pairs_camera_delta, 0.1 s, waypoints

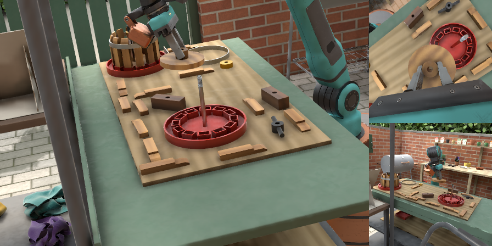R -9 -197 1645, 48 83 30, -17 42 -89, 35. Base. Camera 711, -12 -90 -42

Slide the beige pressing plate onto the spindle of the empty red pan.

position x=+29 y=+18 z=-84 rotation rx=+0.0 ry=+4.4 rz=+0.3 grip=-35 | base forward=+0 left=+0 turn_left=+0.0
